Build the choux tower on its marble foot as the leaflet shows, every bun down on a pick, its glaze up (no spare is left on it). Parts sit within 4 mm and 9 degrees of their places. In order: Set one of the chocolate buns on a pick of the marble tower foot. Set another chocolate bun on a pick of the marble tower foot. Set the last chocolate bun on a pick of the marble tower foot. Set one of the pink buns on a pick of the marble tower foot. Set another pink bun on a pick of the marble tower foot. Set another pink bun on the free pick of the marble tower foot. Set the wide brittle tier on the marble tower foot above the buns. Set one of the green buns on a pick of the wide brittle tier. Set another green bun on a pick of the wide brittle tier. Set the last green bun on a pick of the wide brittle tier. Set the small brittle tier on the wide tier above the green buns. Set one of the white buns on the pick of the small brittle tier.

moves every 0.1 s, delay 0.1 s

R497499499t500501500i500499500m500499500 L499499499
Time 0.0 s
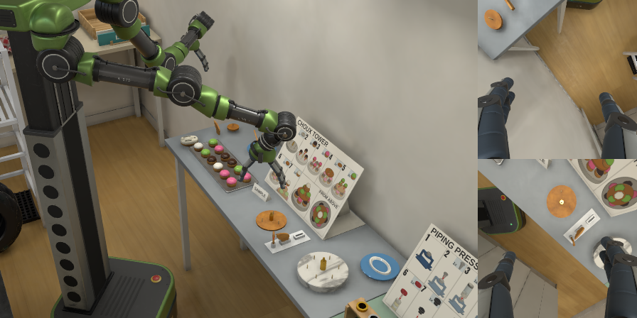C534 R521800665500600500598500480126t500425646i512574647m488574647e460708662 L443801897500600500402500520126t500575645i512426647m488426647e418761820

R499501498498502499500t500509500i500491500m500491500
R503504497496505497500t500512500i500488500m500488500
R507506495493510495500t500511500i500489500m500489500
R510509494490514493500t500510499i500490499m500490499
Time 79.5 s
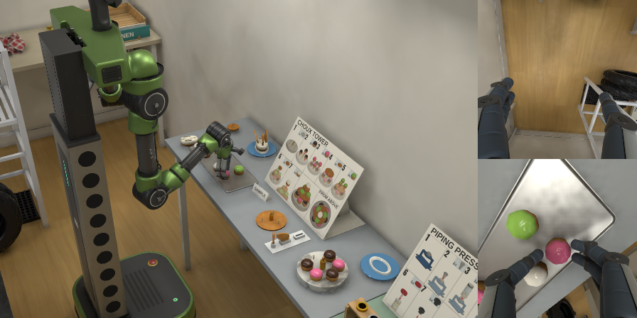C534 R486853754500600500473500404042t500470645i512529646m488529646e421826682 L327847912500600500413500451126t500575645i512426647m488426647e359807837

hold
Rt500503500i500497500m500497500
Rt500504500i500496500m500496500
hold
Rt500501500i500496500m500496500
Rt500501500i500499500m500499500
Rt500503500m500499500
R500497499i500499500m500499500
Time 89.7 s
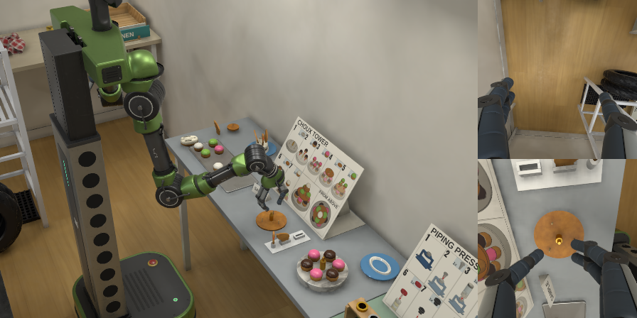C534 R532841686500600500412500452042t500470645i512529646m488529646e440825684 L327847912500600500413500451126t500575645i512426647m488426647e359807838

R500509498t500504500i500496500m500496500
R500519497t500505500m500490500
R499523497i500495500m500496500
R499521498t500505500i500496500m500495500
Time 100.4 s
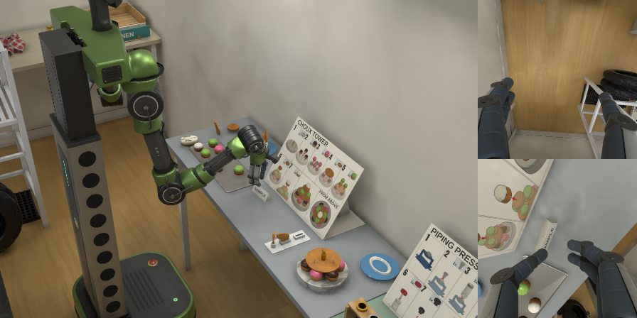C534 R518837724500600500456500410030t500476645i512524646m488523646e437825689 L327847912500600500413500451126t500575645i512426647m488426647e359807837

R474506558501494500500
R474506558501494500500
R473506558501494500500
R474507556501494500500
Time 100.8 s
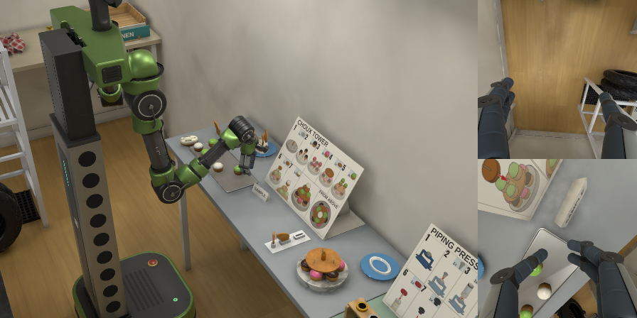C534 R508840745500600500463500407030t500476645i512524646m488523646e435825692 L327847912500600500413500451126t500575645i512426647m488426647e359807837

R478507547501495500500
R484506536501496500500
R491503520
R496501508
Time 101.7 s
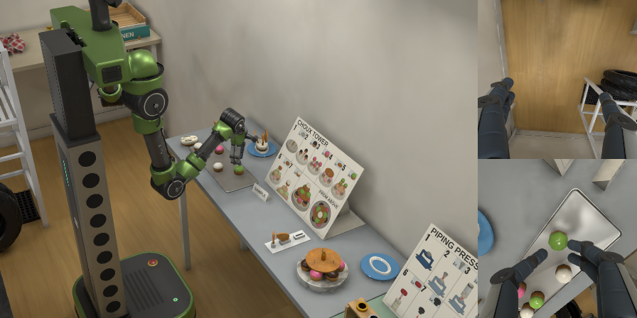C534 R500842763500600500469500405030t500476645i512524646m488523646e436825695 L327847912500600500413500451126t500575645i512426647m488426647e359807837

hold
hold
R500499498
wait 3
R499511498t500495500i500504500m500505500
R499521498t500492500i500508500m500508500
R499526498i500507500
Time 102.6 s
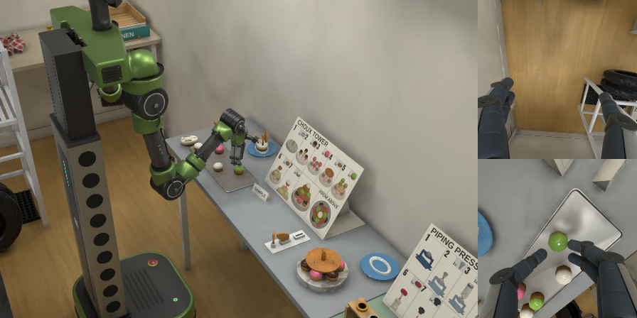C534 R500846762500600500469500405037t500473645i512526647m488526646e434825694 L327847912500600500413500451126t500575645i512426647m488426647e359807837

R500522499
R500517499t500498500
R500513499
R500508499
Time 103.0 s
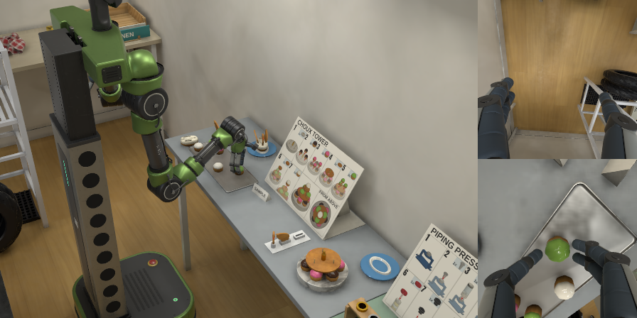C534 R500853762500600500469500405046t500468645i512531647m488531646e432825693 L327847912500600500413500451126t500575645i512426647m488426647e359807837

hold
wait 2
Rt500504500i500496500m500496500
Rt500505500i500495500m500495500
hold
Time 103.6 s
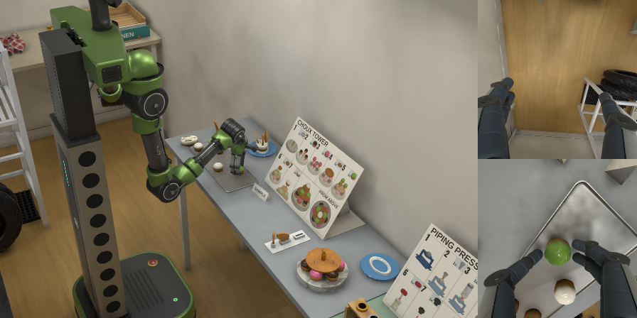C534 R500854762500600500469500405041t500471645i512528647m488528646e432825692 L327847912500600500413500451126t500575645i512426647m488426647e359807837

Rt500505500i500495500m500495500
Rt500500501i500495500m500500501
Rt500499500i500495500m500501500
Rt500503499i500499499m500498499
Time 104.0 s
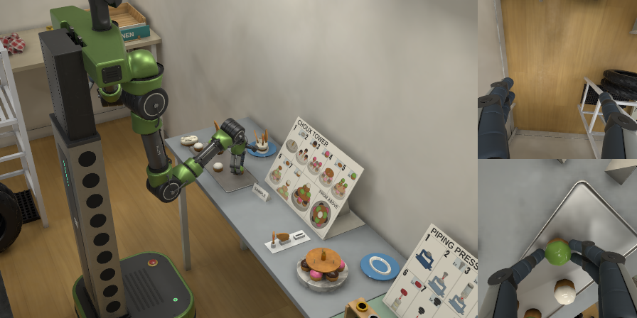C534 R500854762500600500469500405037t500472646i512525647m488527647e432825692 L327847912500600500413500451126t500575645i512426647m488426647e359807837

Rt500505498m500497499
R499498499t500506498
R499488499t500504499i500498500
R501477496i500497500m500497500
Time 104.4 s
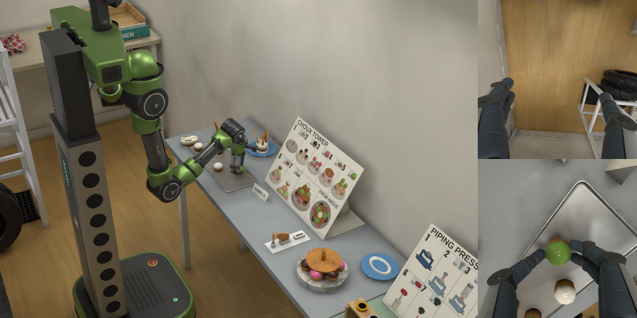C534 R500853762500600500469500405035t500474645i512526646m488527647e432825692 L327847912500600500413500451126t500575645i512426647m488426647e359807837

R507473484500502500500
R515475470500504501500
R522478455500506501500
R527479447500507500500
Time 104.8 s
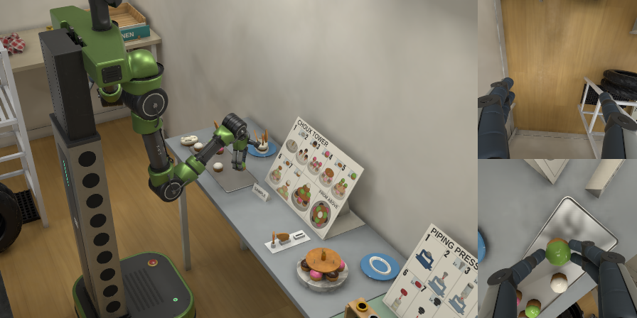C534 R505844754500600501466501406035t500474645i512525647m488526647e435825693 L327847912500600500413500451126t500575645i512426647m488426647e359807837

R529481442499508500500
R530483441499508500500
R531484440499508500500
R531485440500508500500
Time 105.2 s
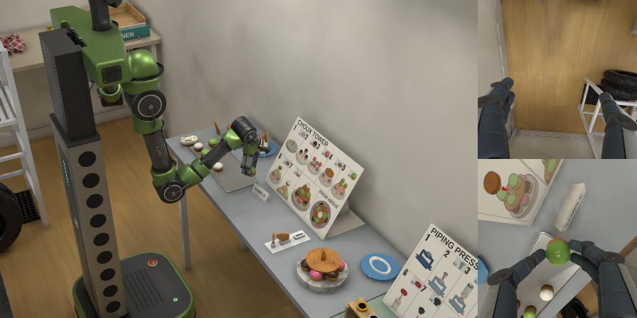C534 R516837733500600500456500410034t500474645i512525647m488526647e438825691 L327847912500600500413500451126t500575645i512426647m488426647e359807837

R531486440500508500500
R530487440499508500500
R531487440499507500500
R530488440499507500500
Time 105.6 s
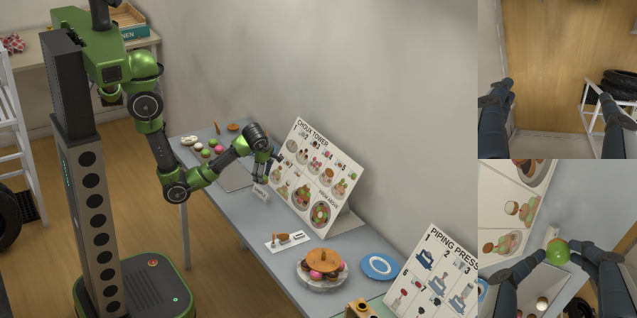C534 R527833712500600501448500415034t500474645i512525647m488526647e446823688 L327847912500600500413500451126t500575645i512426647m488426647e359807837

R531488440499508500500
R531488440500508499500t500502500m500497499
R531488440500508499500
R531489440500507500500
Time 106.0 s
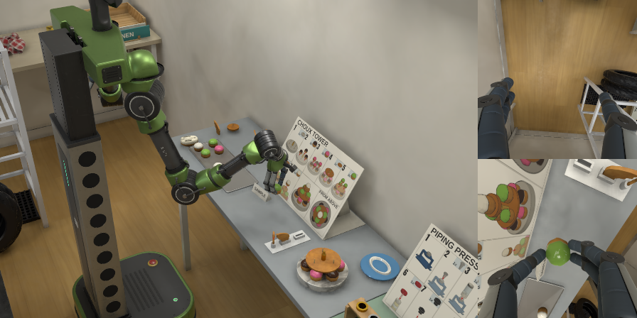C534 R539828691500600501440501420034t500474645i512524647m488525647e456820683 L327847912500600500413500451126t500575645i512426647m488426647e359807838

R531489440499507500500
R531489440499507500500
R530489440499508499500
R530489440500508499500
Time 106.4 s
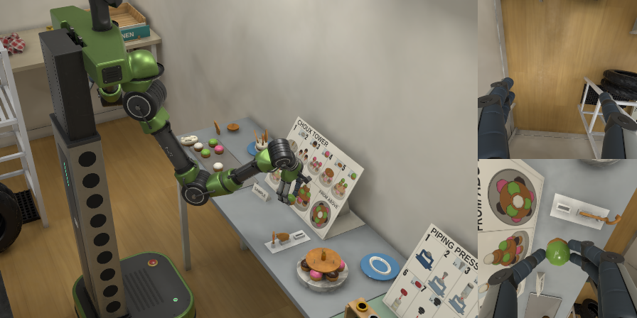C534 R550825670499600500433500426034t500474645i512524647m488525646e468815675 L327847912500600500413500451126t500575645i512426647m488426647e359807838

R530490439500507500500
R531490439500507500500
R531491440499507500500
R530492440499507499500
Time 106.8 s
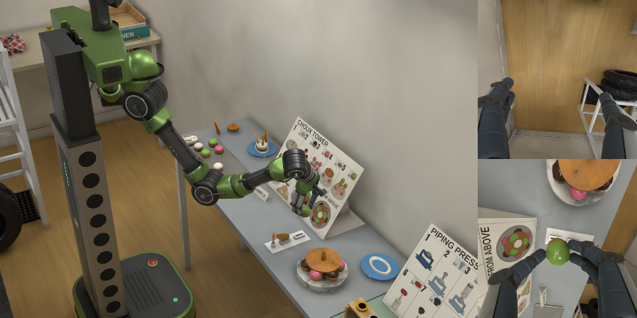C534 R562821649499600501427500432033t500474645i512524647m488525646e478806664 L327847912500600500413500451126t500575645i512426647m488426647e359807838

R529493440499507499500
R529495439499507499500
R527500438499507499500
R525505440499507499500
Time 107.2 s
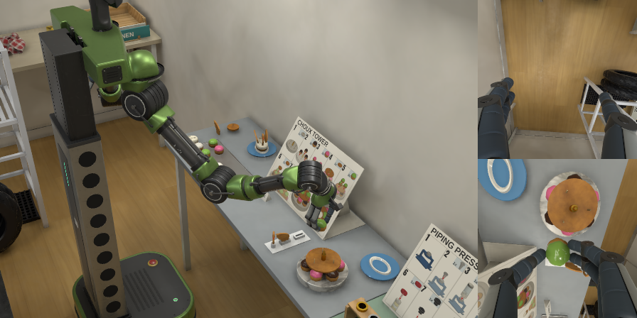C534 R572820627499600500421500439033t500474645i512524647m488525646e487794653 L327847912500600500413500451126t500575645i512426647m488426647e359807838

R519509449500506499500
R512511462500504499500
R506508478
R502504491
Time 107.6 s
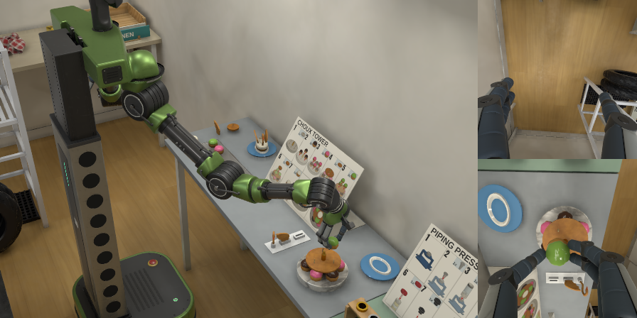C534 R578824612500600501418500443033t500474645i512524647m488525646e491785645 L327847912500600500413500451126t500575645i512426647m488426647e359807838

hold
hold
hold
hold
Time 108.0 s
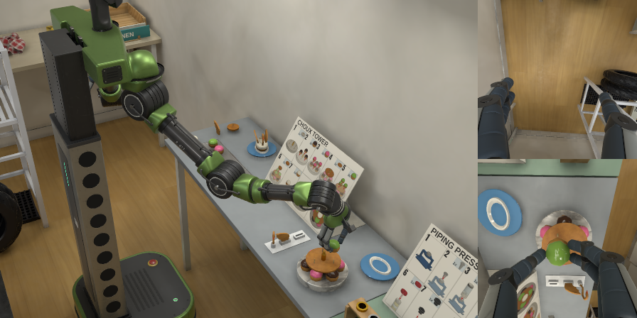C534 R578824612500600500418500443033t500474645i512524647m488525646e491784645 L327847912500600500413500451126t500575645i512426647m488426647e359807838

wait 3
R499499501
hold
R499499501
hold
hold
R501510497
